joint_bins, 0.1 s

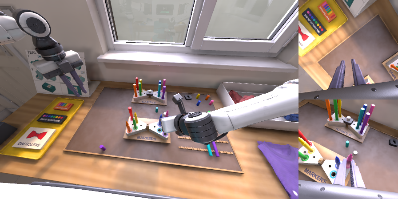R joints 100 29 -119 133 -141 68 101, 428 -54 93, 57 21 -79, 34 -94 -1, 12. L joints 119 62 -113 97 104 -91 -88, 460 361 210, 0 0 -100, 87 -50 1, 21. Torso joints 318. Base. Camera 149 8 527, 68 6 -73, 9 -100 0

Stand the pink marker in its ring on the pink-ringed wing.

126 127 126 127 124 127 130 0 128 128 128 128 128 128 128 41 129 128 128 128
